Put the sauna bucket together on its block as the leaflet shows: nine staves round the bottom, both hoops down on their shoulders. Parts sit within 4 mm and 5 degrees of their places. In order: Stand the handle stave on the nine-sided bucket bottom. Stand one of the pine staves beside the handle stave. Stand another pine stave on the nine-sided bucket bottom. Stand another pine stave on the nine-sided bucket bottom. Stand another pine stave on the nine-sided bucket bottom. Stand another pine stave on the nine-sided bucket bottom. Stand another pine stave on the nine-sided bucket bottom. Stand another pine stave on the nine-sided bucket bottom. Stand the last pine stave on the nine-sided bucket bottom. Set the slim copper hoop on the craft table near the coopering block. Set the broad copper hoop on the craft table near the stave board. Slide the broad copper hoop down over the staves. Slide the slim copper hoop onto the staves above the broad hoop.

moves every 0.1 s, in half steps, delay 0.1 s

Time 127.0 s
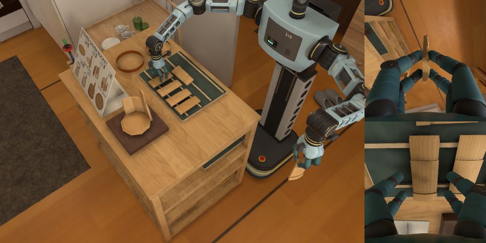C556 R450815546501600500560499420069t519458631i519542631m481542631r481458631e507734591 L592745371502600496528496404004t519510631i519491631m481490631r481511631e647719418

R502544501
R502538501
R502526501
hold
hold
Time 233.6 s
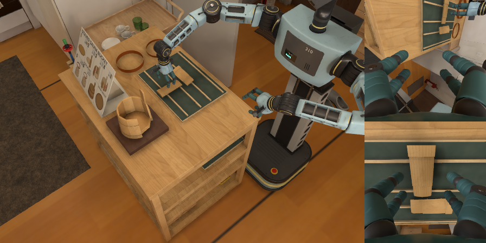C556 R461807530500600501439499579068t519458631i519542631m481542631r481458631e524730569 L559764451455567559459426553054t519535631i519465631m481465631r481535631e656724393

hold
hold
R506512500
R509524499
R513532501500502500500
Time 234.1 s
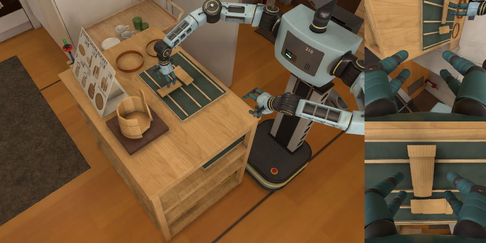C556 R461808530499600501439499579068t519458631i519542631m481542631r481458631e524730569 L559763451455567559459426553054t519535631i519465631m481465631r481535631e656724393

R511532498
R509524499
hold
hold
hold
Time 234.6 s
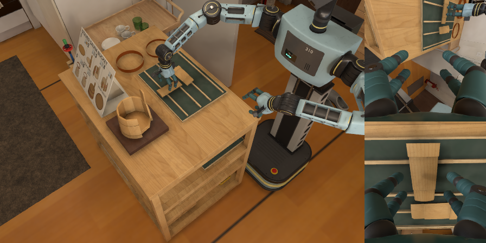C556 R463813529500600501440499580068t519458631i519542631m481542631r481458631e524732568 L559763451455567559459426553054t519535631i519465631m481465631r481535631e656724393

hold
hold
hold
R504496500
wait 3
R504512500498500499500
R504526500
R504540500
R504544500498500499500
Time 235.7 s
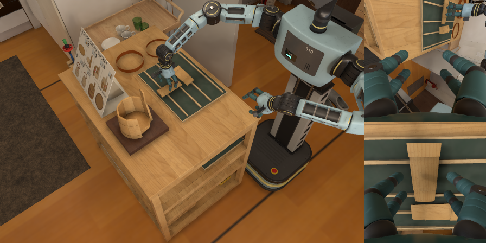C556 R463815529500600501440499580068t519458631i519542631m481542631r481458631e524733568 L559763451455567559459426553054t519535631i519465631m481465631r481535631e656724393

R504542500
R503536499
R504524500
hold
hold
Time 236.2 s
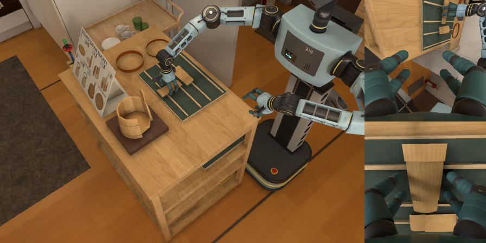C556 R463823529501600500440500580068t519458631i519542631m481542631r481458631e523737566 L559763451455567559459426553054t519535631i519465631m481465631r481535631e656724393

hold
hold
Rt500512500i500488500m500488500r500512500
hold
Rt500504500i500497500m500497500r500503500
Rt500502499i500495499m500495499r500505499
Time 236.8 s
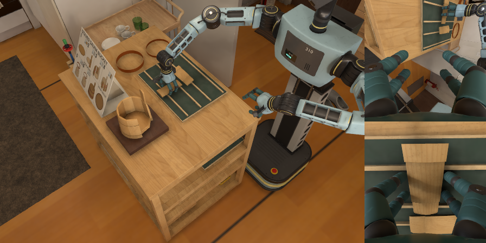C556 R463824529500600500440500580054t519466631i519536631m481535631r481465631e523737566 L559763451455567559459426553054t519535631i519465631m481465631r481535631e656724393

Rt500503499i500494499m500494499r500505499
Rt500505499i500492499m500493499r500507499
Rt500505500
hold
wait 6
R502480501
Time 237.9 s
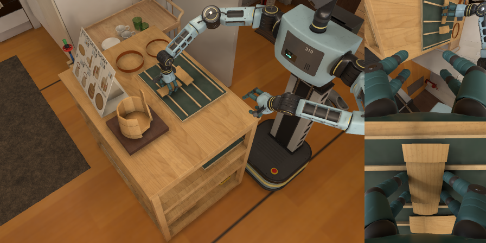C556 R463824529500600500440500580052t519466631i519535631m481534631r481466631e523737566 L559763451455567559459426553054t519535631i519465631m481465631r481535631e656724393

R504460500
R514438491503508497500
R529424481505516493500 L504498500
R545416466507528488500 L505498498
R558412456508538484500
